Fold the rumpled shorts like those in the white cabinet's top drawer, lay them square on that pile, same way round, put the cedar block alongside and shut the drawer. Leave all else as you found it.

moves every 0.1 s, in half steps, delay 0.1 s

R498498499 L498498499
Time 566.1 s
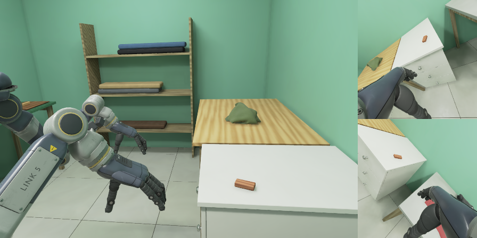C518 R471589368500600500598500521096t515488623i521606624m504606625r487607622l472604602e422581301 L446606471500600500402500479096t515512623i521394624m504394625r487393622l472396602e366608483

L497500501
L497504501
R497498501e506504501 L498508499e500508500
Re510506503 L498512499e503514502
Re511506502 L498516499e503518502
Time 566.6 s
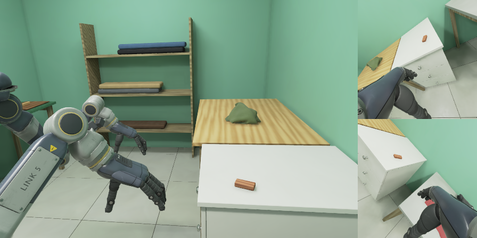C518 R471589368500600500598500521096t515488623i521606624m504606625r487607622l472604602e423582301 L446607471500600500402500479096t515512623i521394624m504394625r487393622l472396602e366610483

Re512506503 L497520501e502520501
Re512508503 L497524501e502524501
Re514510504 L498526499e502528501
Re516510505 L498530499e502530501
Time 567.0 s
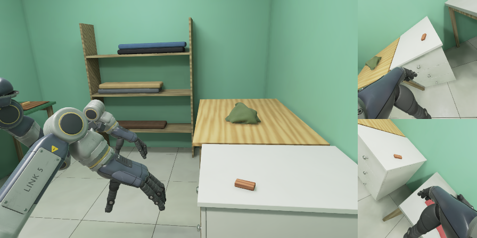C518 R471589368500600500598500521096t515488623i521606624m504606625r487607622l472604602e425583302 L446612471500600500402500479096t515512623i521394624m504394625r487393622l472396602e366615483

Re516510505 L497532501e502534501
Re518510506 L497536501e502536501
R498496499e517512507 L498538499e502538501
Re517512507 L500540500e500540500
